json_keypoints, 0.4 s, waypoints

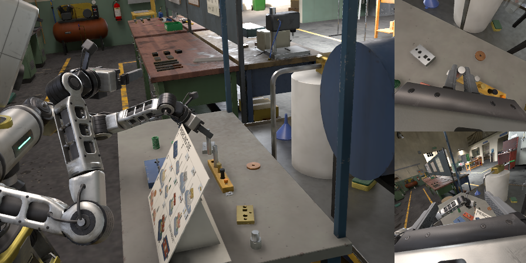R 362 86 476, 38 92 -7, 92 -38 -4, 110. L 576 453 136, 62 31 -71, 45 -89 0, 16. Base. Camera 594 -957 703, -4 93 -37, 100 1 -9
{"right": {"points": [317.1, -24.8, 484.2, 302.2, 110.8, 478.7, 422.3, 61.4, 473.0]}, "left": {"points": [501.1, 414.8, 222.0, 584.2, 436.4, 136.2, 568.0, 468.8, 136.3]}, "base": [0.0, 0.0, 0.000]}

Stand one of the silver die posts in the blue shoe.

{"right": {"points": [316.7, -24.8, 484.3, 301.8, 110.8, 478.7, 421.9, 61.4, 473.0]}, "left": {"points": [344.8, 433.7, 229.0, 424.5, 462.4, 143.4, 415.3, 480.7, 143.5]}, "base": [-0.2, 0.0, 0.000]}
